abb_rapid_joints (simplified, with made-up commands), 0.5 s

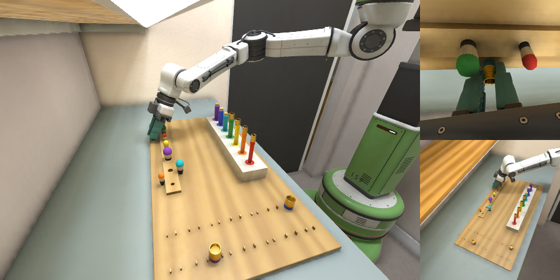R joints 41 87 -107 71 83 -47 20, 1060 -115 954, 45 12 -89, -25 97 0, 18. Torso joints 466. Camera 1030 531 1293, -24 -83 -51, -96 28 1
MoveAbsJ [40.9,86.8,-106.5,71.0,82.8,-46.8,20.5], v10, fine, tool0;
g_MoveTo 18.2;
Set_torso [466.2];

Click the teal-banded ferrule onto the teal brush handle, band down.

MoveAbsJ [50.8,95.1,-104.0,88.8,87.1,-49.8,17.8], v200, fine, tool0;
g_MoveTo 0.0;
Set_torso [467.5];
